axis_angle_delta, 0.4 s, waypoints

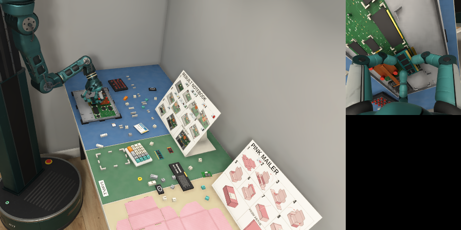R 244 285 28, 0 0 -100, -97 25 0, 35, tips 0 -25 136, 24 14 137, -22 12 136. Base. Camera 1068 -1002 1139, -20 77 -61, 93 35 14

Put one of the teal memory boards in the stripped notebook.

position: 0.0 -0.1 -0.8; gripper: 2.0; thumb: 0.0 0.1 -0.1; index: -0.5 -0.3 -0.2; middle: 0.2 -0.1 -0.1
base: 0.0 0.0 0.0
